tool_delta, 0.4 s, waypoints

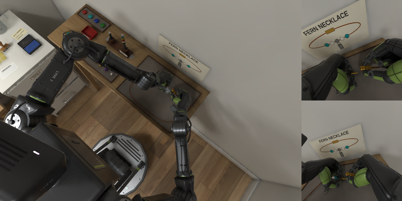R 116 844 317, -44 56 70, 82 -8 57, 2, tips 16 34 125, 16 57 125, 6 45 63, -10 43 56, -22 42 51. L 81 872 358, 21 97 -15, -56 0 -83, 6, tips 17 -32 106, 18 -62 107, 6 -44 74, -10 -40 66, -21 -39 60. Base. Camera 1795, -1 95 30, 100 1 0

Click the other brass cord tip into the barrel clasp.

R500500499500500500498t501508498i501492497m500500500r500500500l500500500 L497496505497500512499t500500500i500500500m499500500r500500499l501500499 B500500500
